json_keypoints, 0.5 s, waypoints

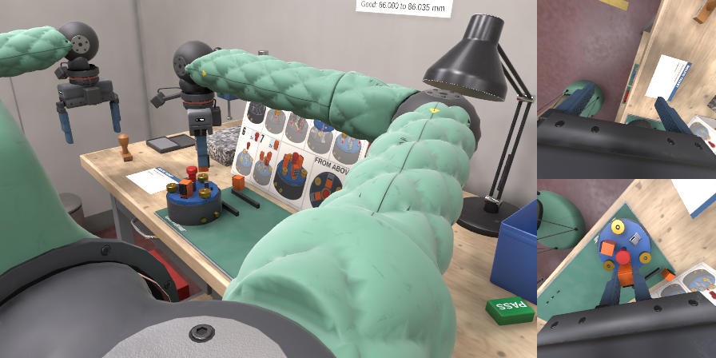R 649 351 140, 1 -1 -100, 67 74 0, 21. L 564 629 168, 1 0 -100, 98 -18 1, 105. Camera 11 -320 508, 72 55 -41, 61 -79 0
{"right": {"points": [648.3, 352.1, 260.2, 635.2, 336.3, 140.2, 663.0, 366.7, 140.2]}, "left": {"points": [563.2, 629.2, 288.2, 625.4, 617.6, 168.6, 502.6, 640.7, 167.8]}}

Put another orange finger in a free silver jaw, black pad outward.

{"right": {"points": [649.4, 350.2, 236.4, 642.6, 342.8, 116.4, 656.2, 357.8, 116.4]}, "left": {"points": [563.0, 628.2, 288.9, 625.2, 616.8, 169.2, 502.3, 639.8, 168.5]}}
